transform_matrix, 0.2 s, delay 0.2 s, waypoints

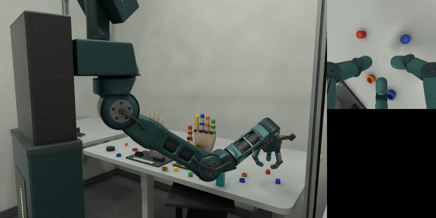R 725 -75 86, 37 25 -89, -82 -35 -44, 33, tips 0 -25 153, 21 12 152, -21 12 153. Base. Camera -257 -669 459, 59 79 -14, 80 -60 0
matrix: 0.425 -0.824 0.374 0.725 -0.902 -0.355 0.245 -0.075 -0.069 -0.442 -0.894 0.086; gripper: 0.033; thumb: 0.000 -0.025 0.153; index: 0.021 0.012 0.152; middle: -0.021 0.012 0.153
base: 0.000 0.000 0.000

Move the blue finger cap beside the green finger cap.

matrix: 0.272 -0.843 0.464 0.759 -0.962 -0.239 0.131 -0.125 0.001 -0.482 -0.876 0.056; thumb: 0.000 -0.025 0.152; index: 0.022 0.012 0.153; middle: -0.022 0.012 0.153
